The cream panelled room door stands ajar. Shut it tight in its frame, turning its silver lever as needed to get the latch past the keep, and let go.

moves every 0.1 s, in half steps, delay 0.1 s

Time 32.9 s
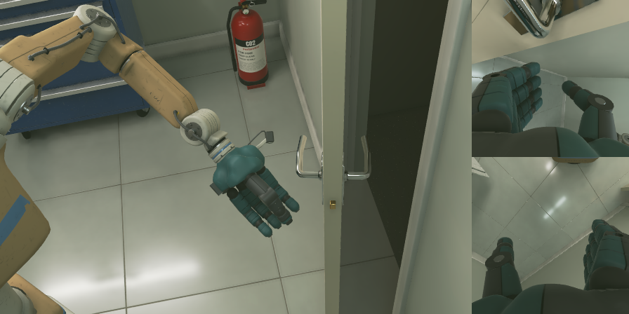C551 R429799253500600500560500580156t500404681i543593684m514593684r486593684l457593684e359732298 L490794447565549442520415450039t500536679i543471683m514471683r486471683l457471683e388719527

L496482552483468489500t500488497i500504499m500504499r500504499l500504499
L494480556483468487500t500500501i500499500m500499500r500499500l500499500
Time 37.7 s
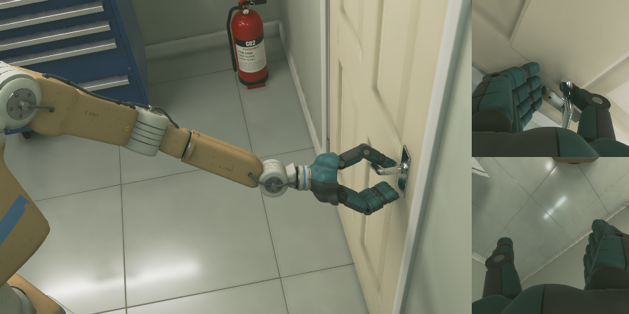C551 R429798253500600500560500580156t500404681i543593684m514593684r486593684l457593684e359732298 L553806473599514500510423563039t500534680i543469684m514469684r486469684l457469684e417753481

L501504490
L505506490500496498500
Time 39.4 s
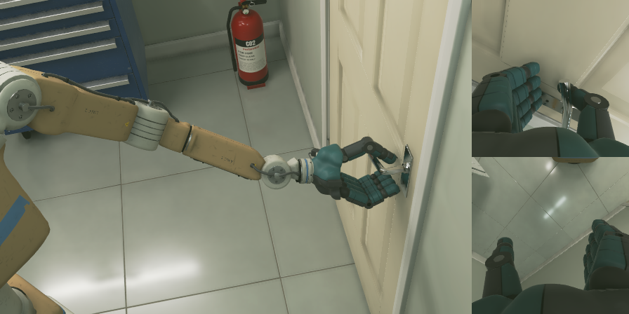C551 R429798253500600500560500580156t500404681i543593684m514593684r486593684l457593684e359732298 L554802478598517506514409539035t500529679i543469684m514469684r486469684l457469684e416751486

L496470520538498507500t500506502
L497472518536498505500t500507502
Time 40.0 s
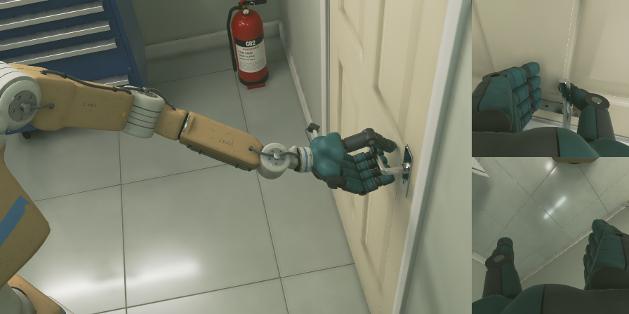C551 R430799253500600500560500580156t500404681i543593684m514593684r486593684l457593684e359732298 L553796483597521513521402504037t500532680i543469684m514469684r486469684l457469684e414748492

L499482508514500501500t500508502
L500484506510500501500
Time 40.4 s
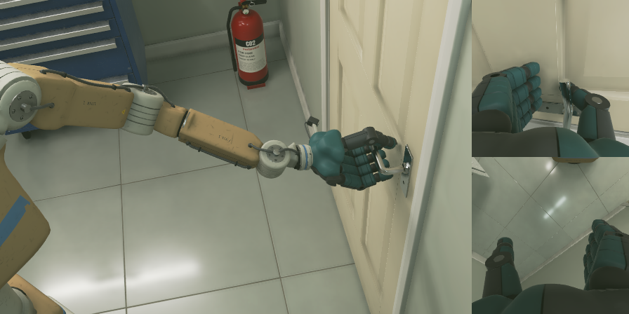C551 R430799253500600500560500580156t500404681i543593684m514593684r486593684l457593684e359732298 L553795483596522515522403496039t500533680i543469684m514469684r486469684l457469684e414748493

hold
Lt500508501
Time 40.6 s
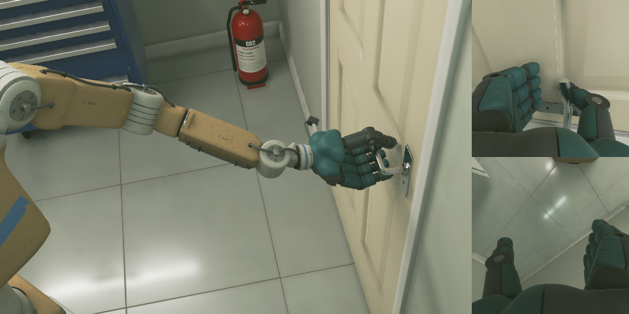C551 R430798253500600500560500580156t500404681i543593684m514593684r486593684l457593684e359732298 L553795484597521515522403495039t500534681i543469684m514469684r486469684l457469684e414748492

L502486502498500496500t500512501i500496500m500496500r500496500l500496500
L502482498497500492500t500519500i500490500m500490500r500490500l500490500
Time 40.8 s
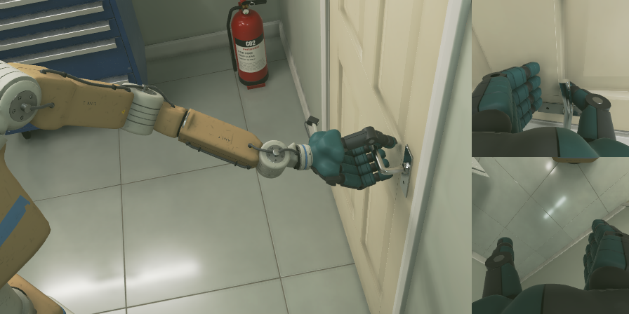C551 R430799253500600500560500580156t500404681i543593684m514593684r486593684l457593684e359732298 L553795484597521515521402495040t500535680i543469684m514469684r486469684l457469684e414748492

L498476496495500492500t500526499i500485500m500485500r500485500l500485500
L494470494490500495500t500532498i500483500m500483500r500483500l500483500
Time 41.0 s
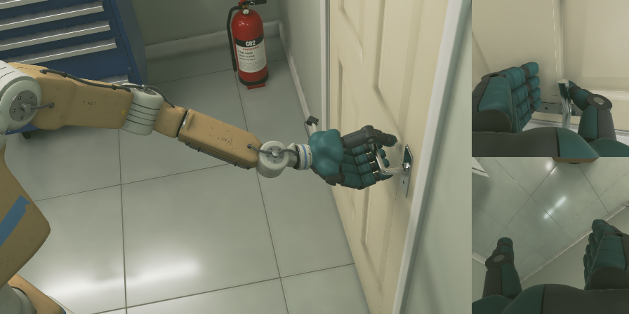C551 R430798253500600500560500580156t500404681i543593684m514593684r486593684l457593684e359732298 L553794484597518515518402497053t500542680i543463684m514463684r486463684l457463684e413748493

L478466494490500497500t500534497i500482500m500482500r500482500l500482500
L456464495494500500500t500531496i500485500m500485500r500485500l500485500
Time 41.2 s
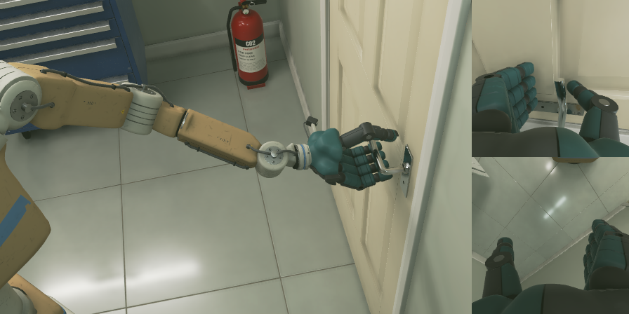C551 R430799253500600500560500580156t500404681i543593684m514593684r486593684l457593684e358732298 L552791483598517514517401501080t500558680i543452684m514452684r486452684l457452684e412747495

L430466493t500507500
L409466489t500494502
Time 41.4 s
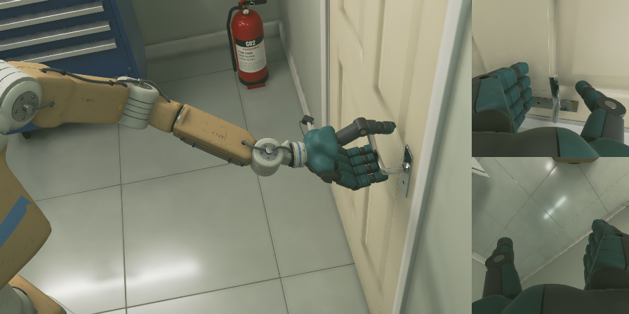C551 R430799253500600500560500580156t500404681i543593684m514593684r486593684l457593684e358732298 L547787482598518514517402503106t500575678i543443684m514443684r486443684l457443684e406745501

L395470488t500488502
L391474485
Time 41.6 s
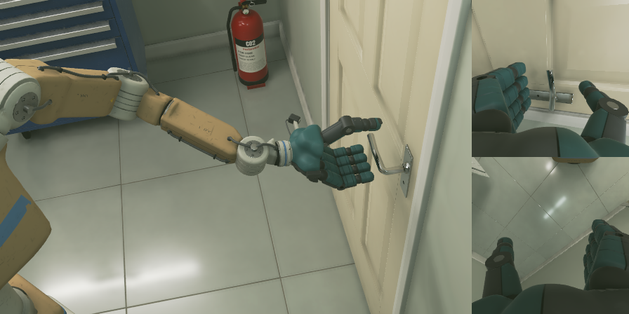C551 R429798253500600500560500580156t500404681i543593684m514593684r486593684l457593684e358732298 L536784480597518514518402502105t500571680i543441684m514441684r486441684l457441684e399743507

L401478486
L419482490
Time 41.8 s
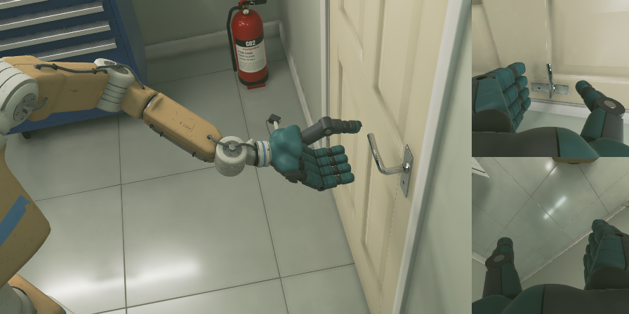C551 R429799253500600500560500580156t500404681i543593684m514593684r486593684l457593684e359732298 L525782479597518514518402502100t500566680i543440684m514440684r486440684l457440684e391742511

L444486494
L472492498
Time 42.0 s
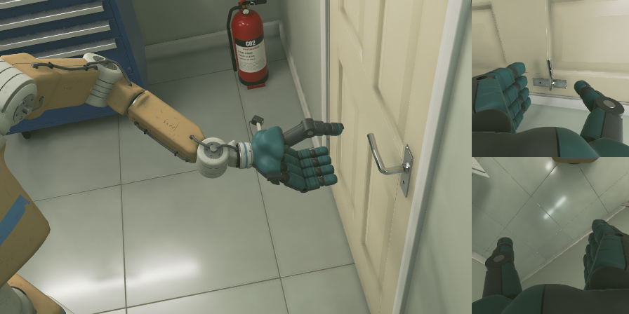C551 R429799253500600500560500580156t500404681i543593684m514593684r486593684l457593684e359732298 L517781478597518514518402502099t500565680i543440684m514440684r486440684l457440684e387741513

hold
hold
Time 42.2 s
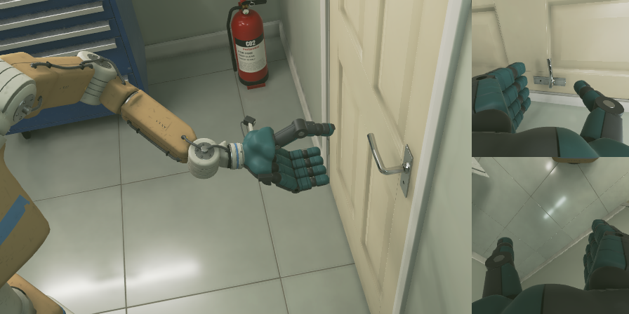C551 R429799253500600500560500580156t500404681i543593684m514593684r486593684l457593684e359732298 L515780478598517514517402502099t500565680i543440684m514440684r486440684l457440684e386741513

hold
hold
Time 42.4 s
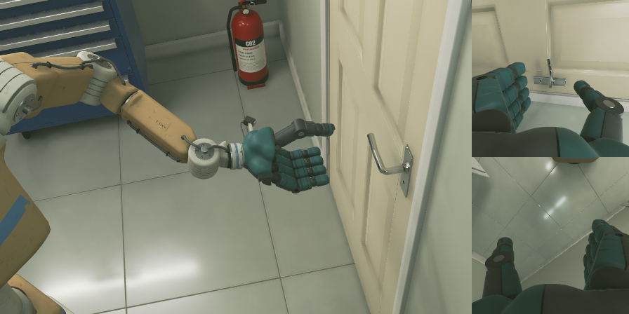C551 R430799253500600500560500580156t500404681i543593684m514593684r486593684l457593684e359732298 L515781478598517514517402502099t500565680i543440684m514440684r486440684l457440684e386741513

hold
L494494500
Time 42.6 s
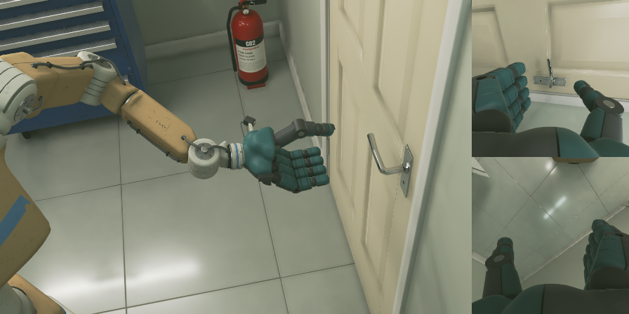C551 R430799253500600500560500580156t500404681i543593684m514593684r486593684l457593684e359732298 L515780478598517514517401502099t500565680i543440684m514440684r486440684l457440684e386741513

L492492499
hold
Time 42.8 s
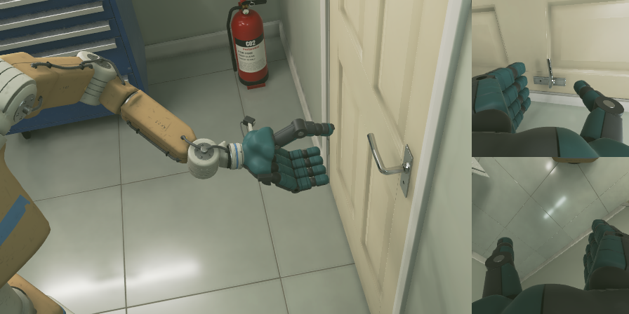C551 R430799253500600500560500580156t500404681i543593684m514593684r486593684l457593684e359732298 L515780478598517514517401502099t500564680i543440684m514440684r486440684l457440684e386741514

hold
hold
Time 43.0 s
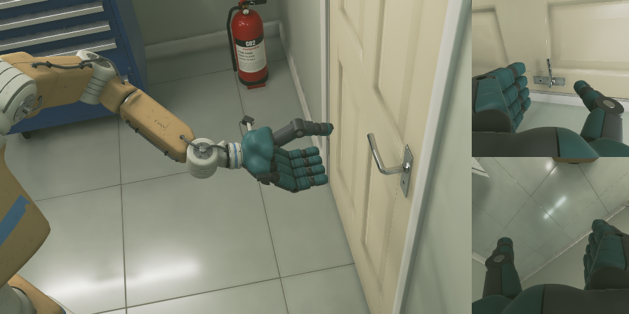C551 R429799253500600500560500580156t500404681i543593684m514593684r486593684l457593684e359732298 L514780478598517514517402502099t500564680i543440684m514440684r486440684l457440684e386741514

hold
hold
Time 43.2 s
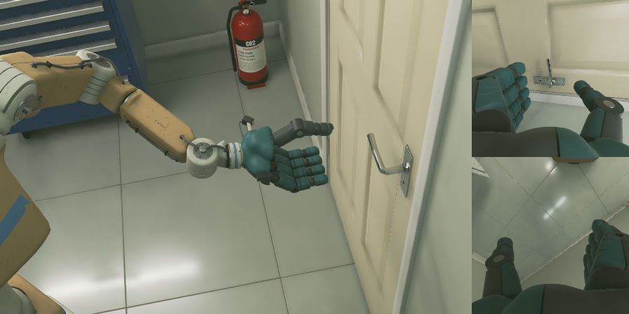C551 R429799253500600500560500580156t500404681i543593684m514593684r486593684l457593684e359732298 L515780478598517514517401502099t500564680i543440684m514440684r486440684l457440684e386741514

hold
hold
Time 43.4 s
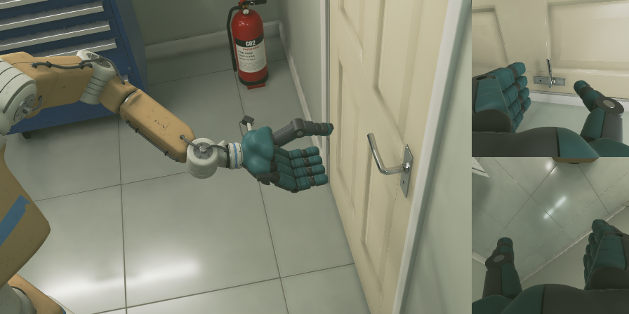C551 R430799253500600500560500580156t500404681i543593684m514593684r486593684l457593684e359732298 L515780478598517514517401502099t500564680i543440684m514440684r486440684l457440684e386741514

hold
hold
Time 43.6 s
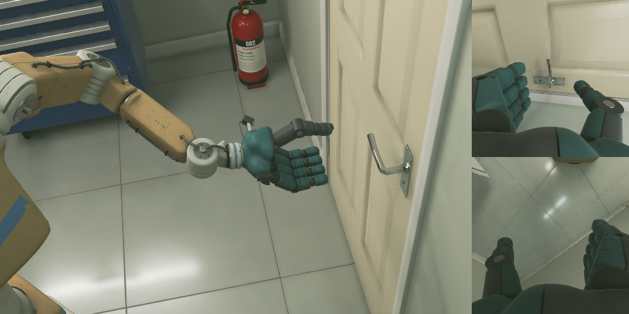C551 R430799253500600500560500580156t500404681i543593684m514593684r486593684l457593684e359732298 L515780478598517514517401502099t500564680i543440684m514440684r486440684l457440684e386741514

done
